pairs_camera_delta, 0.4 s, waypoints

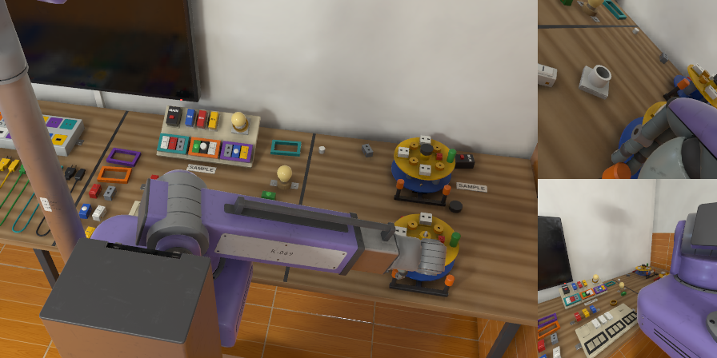R 323 227 1491, 1 69 72, -8 -72 69, 14, tips 15 31 122, 24 60 122, 6 59 123, -8 28 64, -17 31 57. Base. Camera 1312, 0 -69 -72

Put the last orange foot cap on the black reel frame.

position x=+0 y=+0 z=+0 rotation rx=+0.2 ry=+0.0 rz=+0.8 grip=+3 thumb thumb_x=+0 thumb_y=-1 thumb_z=+0 index index_x=+0 index_y=+1 index_z=+0 middle middle_x=+0 middle_y=+2 middle_z=-1 ring ring_x=+1 ring_y=+0 ring_z=+0 little little_x=+0 little_y=+0 little_z=+0 | base forward=+0 left=+0 turn_left=+0.0
